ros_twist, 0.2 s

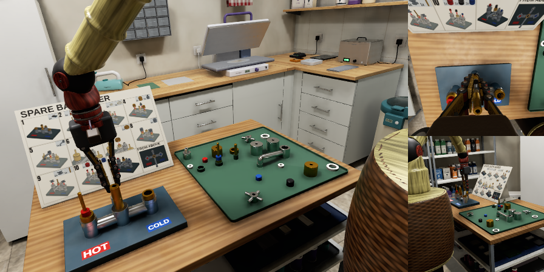R 603 458 110, 0 -6 -100, -8 -99 6, 11. Base. Camera -20 533 486, 78 -46 -42, -54 -84 -7

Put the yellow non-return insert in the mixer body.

twist: {linear: {x: -0.003, y: -0.001, z: -0.021}, angular: {x: 0.00, y: 0.00, z: 0.00}}
gripper: {position: 0.000}
cmd_vel: {linear: {x: 0.000, y: 0.000}, angular: {z: 0.00}}
